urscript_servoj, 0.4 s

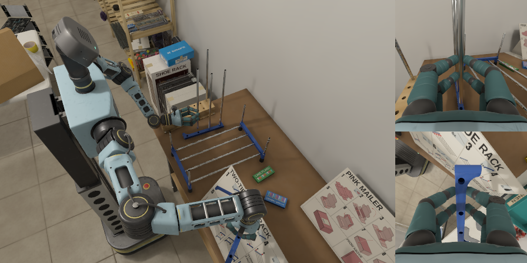R joints 38 102 -44 84 -80 86 -142, 350 -613 329, 0 0 -100, 60 -80 0, 11, tips 18 -14 131, 19 14 131, -19 13 131, -19 -14 130. L joints 35 29 -95 94 114 66 27, 495 24 169, 96 -27 0, -27 -96 0, 4, tips 18 10 131, 19 -10 131, -19 -10 131, -19 10 131. Torso joints 812. Base. Camera 96 -802 1273, 26 53 -81, 89 -45 -1
servoj([0.6659, 1.7881, -0.7597, 1.4645, -1.3917, 1.5081, -2.4725]) # right
rq_move(229) # right
set_thumb([0.018, -0.014, 0.131]) # right
set_index([0.019, 0.014, 0.131]) # right
set_middle([-0.019, 0.013, 0.131]) # right
set_ring([-0.019, -0.014, 0.130]) # right
servoj([0.6164, 0.5102, -1.6646, 1.6338, 1.9971, 1.1542, 0.4651]) # left
rq_move(246) # left
set_thumb([0.018, 0.010, 0.131]) # left
set_index([0.019, -0.010, 0.131]) # left
set_middle([-0.019, -0.010, 0.131]) # left
set_ring([-0.019, 0.010, 0.131]) # left
set_torso([0.812])
set_base([0.000, 0.000, 0.0000])

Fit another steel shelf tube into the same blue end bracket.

servoj([0.6658, 1.7874, -0.7593, 1.4634, -1.3920, 1.5088, -2.4730]) # right
rq_move(254) # right
set_thumb([0.018, 0.005, 0.122]) # right
set_index([0.019, -0.017, 0.113]) # right
set_middle([-0.019, -0.017, 0.113]) # right
set_ring([-0.019, 0.014, 0.113]) # right
servoj([0.6100, 0.4929, -1.6675, 1.5947, 1.9833, 1.1488, 0.4895]) # left
rq_move(255) # left
set_thumb([0.018, -0.004, 0.125]) # left
set_index([0.019, 0.010, 0.121]) # left
set_middle([-0.019, 0.010, 0.121]) # left
set_ring([-0.019, -0.006, 0.123]) # left
set_base([0.000, 0.000, -0.0001])
